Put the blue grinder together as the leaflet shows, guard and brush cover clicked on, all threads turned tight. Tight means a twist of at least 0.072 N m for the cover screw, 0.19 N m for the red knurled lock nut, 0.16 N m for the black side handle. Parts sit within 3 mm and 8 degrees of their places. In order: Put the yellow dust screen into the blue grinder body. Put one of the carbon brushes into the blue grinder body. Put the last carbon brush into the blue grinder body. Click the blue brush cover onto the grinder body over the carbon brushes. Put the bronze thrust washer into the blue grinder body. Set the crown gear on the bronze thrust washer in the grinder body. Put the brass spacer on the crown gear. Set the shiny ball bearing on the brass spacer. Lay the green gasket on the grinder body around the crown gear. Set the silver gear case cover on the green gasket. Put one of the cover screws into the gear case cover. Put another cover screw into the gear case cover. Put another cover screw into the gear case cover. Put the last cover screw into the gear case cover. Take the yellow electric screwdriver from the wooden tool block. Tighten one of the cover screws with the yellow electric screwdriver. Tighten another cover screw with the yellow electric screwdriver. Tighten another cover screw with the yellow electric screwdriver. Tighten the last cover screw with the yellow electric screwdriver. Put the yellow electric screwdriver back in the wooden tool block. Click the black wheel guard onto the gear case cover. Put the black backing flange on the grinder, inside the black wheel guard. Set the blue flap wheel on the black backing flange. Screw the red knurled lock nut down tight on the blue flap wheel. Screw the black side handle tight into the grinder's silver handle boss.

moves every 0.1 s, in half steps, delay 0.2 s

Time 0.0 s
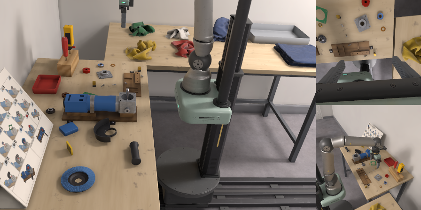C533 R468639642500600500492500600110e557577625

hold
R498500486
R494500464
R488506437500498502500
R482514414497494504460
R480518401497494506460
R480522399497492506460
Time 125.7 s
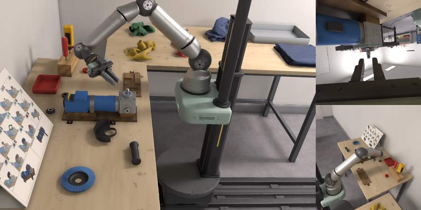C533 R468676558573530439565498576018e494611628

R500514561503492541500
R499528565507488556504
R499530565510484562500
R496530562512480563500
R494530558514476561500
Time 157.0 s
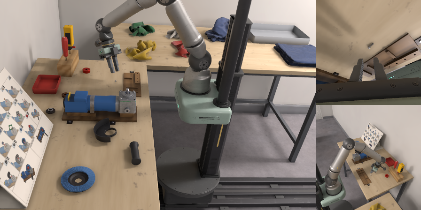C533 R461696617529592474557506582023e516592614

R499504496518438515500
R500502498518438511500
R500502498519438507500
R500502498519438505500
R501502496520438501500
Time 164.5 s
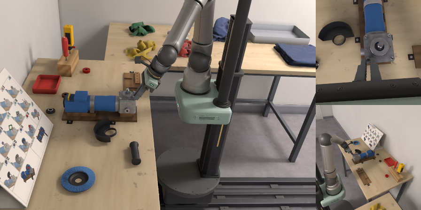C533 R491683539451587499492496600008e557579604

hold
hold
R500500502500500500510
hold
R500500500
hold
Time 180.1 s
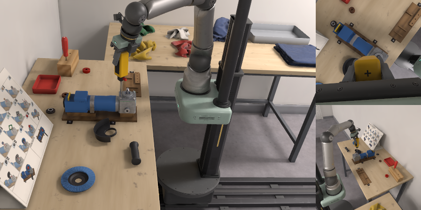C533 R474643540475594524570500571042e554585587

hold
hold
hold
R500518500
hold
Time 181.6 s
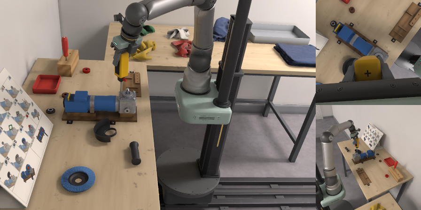C533 R474644540475594524570501571042e555585587

hold
hold
hold
hold
hold
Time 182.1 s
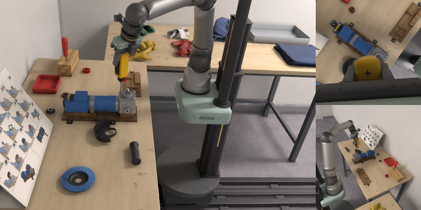C533 R474644540475594524570501572042e555585587

hold
hold
hold
hold
hold
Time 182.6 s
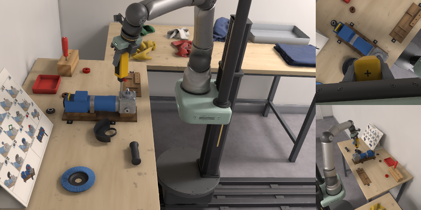C533 R474644540475594524569500572042e555585587

hold
R500504500
R500496500
R500486500
R504476501
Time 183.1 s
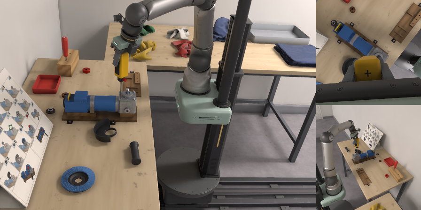C533 R474644540475594524569500572042e555585588

R526472500
R553468501
R572470504
R574480508
R538506504
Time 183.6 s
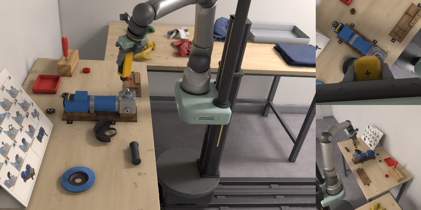C533 R481641540472593524569502572042e558583592

R520508503
R506512501
R502512500
R502512500
R500512500
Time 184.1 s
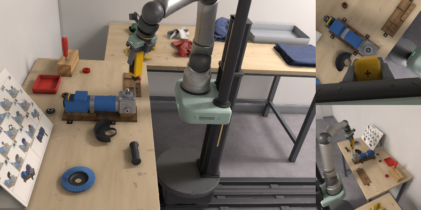C533 R488642541475594524570500571042e560581597

R500512500
R500518498
hold
hold
hold
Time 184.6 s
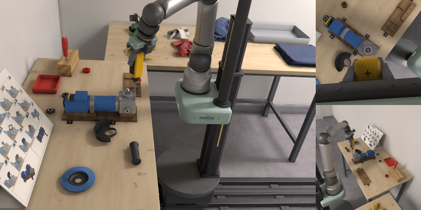C533 R489643541475594524570501571042e560581597

R498518500
hold
hold
hold
hold
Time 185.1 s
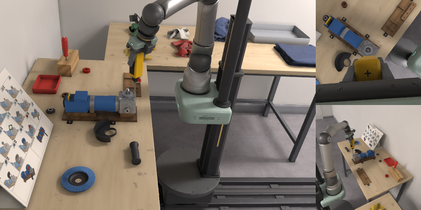C533 R488643541475594524570500571042e560581597

hold
hold
hold
hold
hold
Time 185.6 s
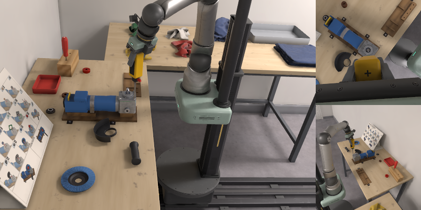C533 R488644541475594524570500571042e560581597

hold
hold
hold
hold
hold
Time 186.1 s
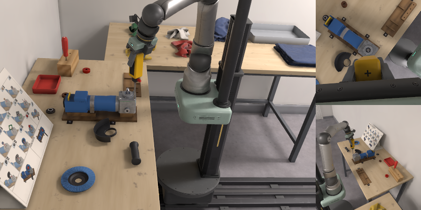C533 R488644541475594524570500571042e560581597

hold
hold
hold
hold
hold
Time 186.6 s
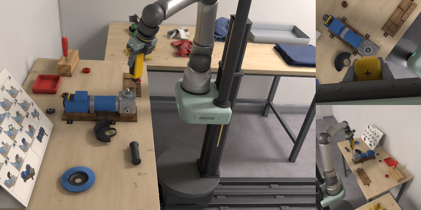C533 R488644541475594524569500572042e560581597

hold
hold
hold
hold
R500504500
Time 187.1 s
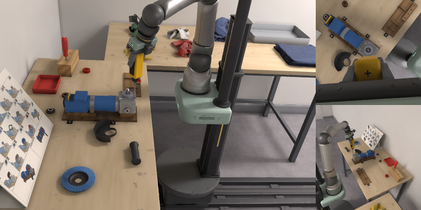C533 R488644541475594524569500572042e560581597

R500496500
R500486500
R501476504
R502472527
R502468551
R498470571
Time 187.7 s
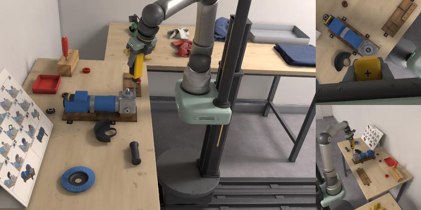C533 R488644541475594524569500572042e560581597

R493500556
R493508539
R499508520
R502510502
R502510500
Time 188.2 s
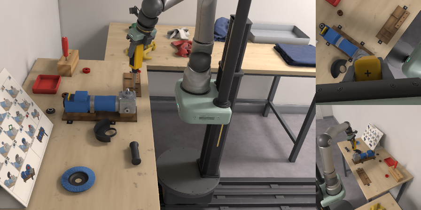C533 R487641555475594524570500571042e560578609

R500512500
R500512500
R500514500
R500518500
R500520498
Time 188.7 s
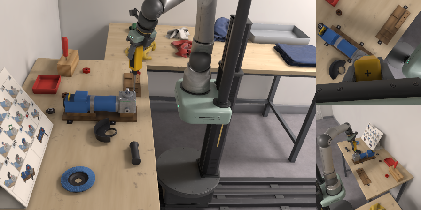C533 R487643555475594524570500571042e560578610

hold
hold
hold
hold
hold
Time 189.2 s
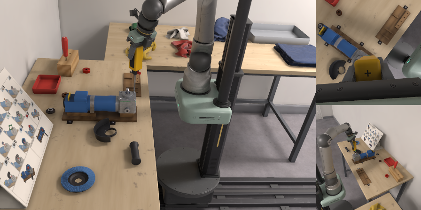C533 R487643555475594524570500571042e560578609

hold
hold
hold
R500518500
hold
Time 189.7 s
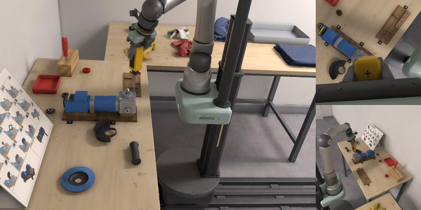C533 R487643555475594524570500571042e560578609

hold
hold
hold
hold
hold
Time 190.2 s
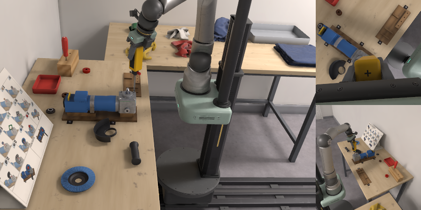C533 R487643555475594524570500571042e560578610

hold
hold
hold
hold
hold
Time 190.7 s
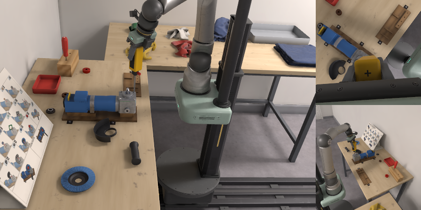C533 R487644555475594524570500571042e560578610

hold
hold
hold
hold
hold
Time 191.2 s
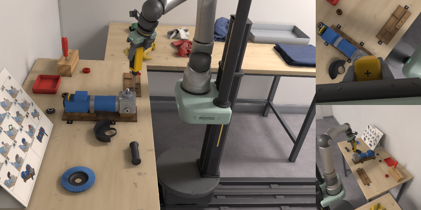C533 R487644555475594524569500572042e560578610

hold
hold
R500504500
R500494500
R500480500
R498468502
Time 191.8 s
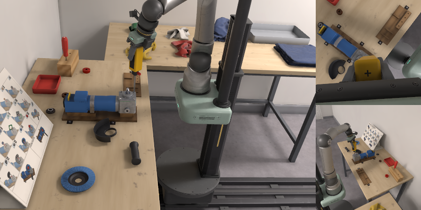C533 R487644555475594524569500572042e560578610

R487464518
R470460535500500502500
R448488554500494500500
R433496570500490498500
R428494579500486498500
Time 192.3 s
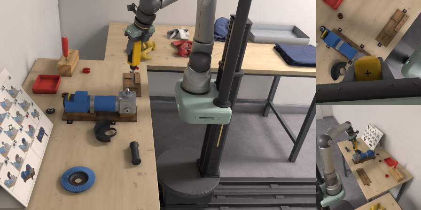C533 R484639559475594523569501572042e560578612

R428496577500482500500
R429498575498482500500
R428498579498482498500
R426498577500480500500
R427498575500478500500e480506474
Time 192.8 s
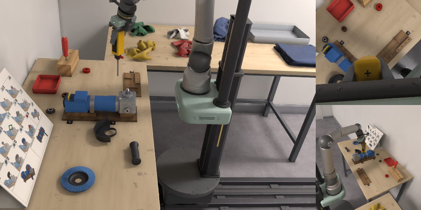C533 R464638580473594519559500581042e558578615

R428498577500478500500
R427500575500478500500
R428502579500478500500
R426502577500478502500
R429502575502478502500
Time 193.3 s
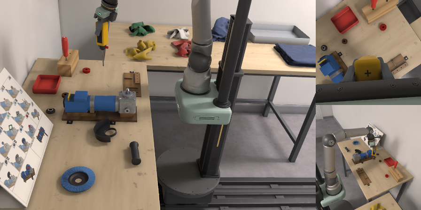C533 R443638602471595513541500591042e550580608

R428504577502478502500
R426506577500478502500
R428506577500480502500
R429506575502480502500
R429508575502482502500
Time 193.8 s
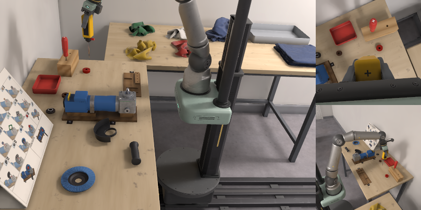C533 R423639624468595506521501598042e531586605

R428512577500484502500
R428514577500484502500
R433516572502486502500
R438520565502490502500
R458524544
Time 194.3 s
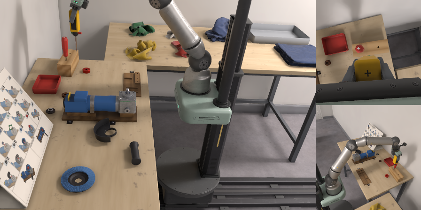C533 R402643645466594501504501600042e507599616

R478524525
R493512507
hold
hold
hold
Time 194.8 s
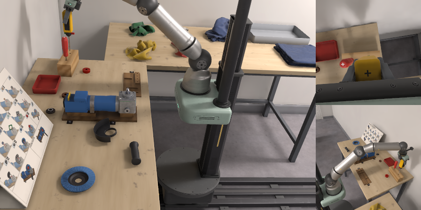C533 R392649656466594500499500600042e496609625

R500506500
R502514500500498500500
R502518500
R500516500
R500510498
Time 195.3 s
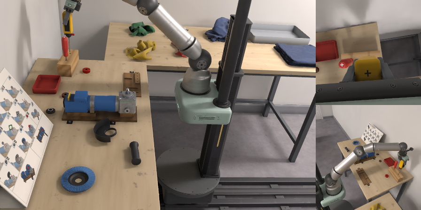C533 R392651656466594499499500600042e496608624

hold
hold
hold
R500522500e498500488
R500546500e499500484
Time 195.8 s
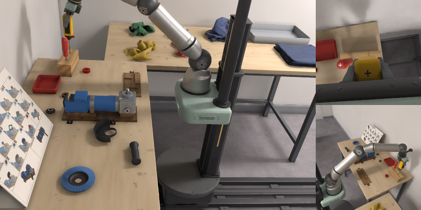C533 R392653656466594499499500600042e496608624

R500556500e500502488
R502550500
R502538500
R502522500
R500508500
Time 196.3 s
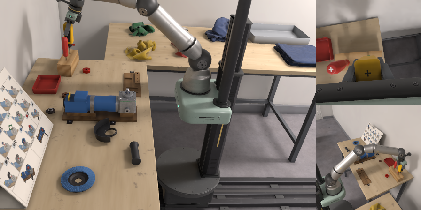C533 R392666656465594499499500600042e496609621

hold
hold
R502498500
R502500500500500500520
hold
hold
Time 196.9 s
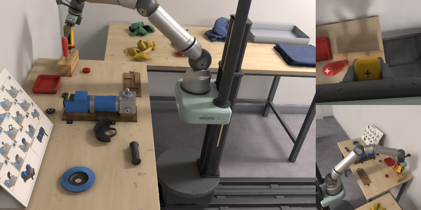C533 R392668656465594499499500600042e496609621

hold
R500500500
R500490500
R500478500
R500454500
R500434500
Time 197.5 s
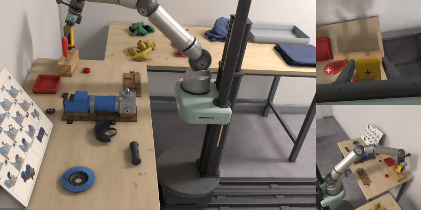C533 R392666656466594499499500600062e496609621

R500432500
R500444500
R500470500
R500490500
hold
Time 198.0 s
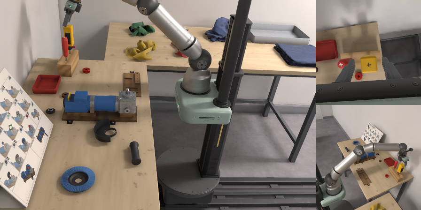C533 R392651656465594500499500600062e496608624

hold
R507490481
R517480458
R532480432501502496500
R541488416499504492539
R545496404498502489500e536476443
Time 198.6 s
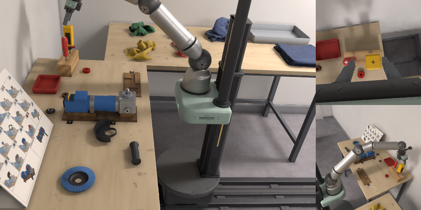C533 R394648651465594499499500600062e499605621

R545504404498502488500e532482444
R545512404500504486500
R546514406500504486500
R546518404498504486500
R545522404499504484500
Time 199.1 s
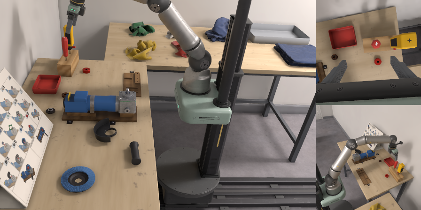C533 R406648626475597500502501600101e509598606

R544524406499504484500
R544524408499504484500
R546524408499504484500
R546528406499504482500
R544530406499504482500e507512459
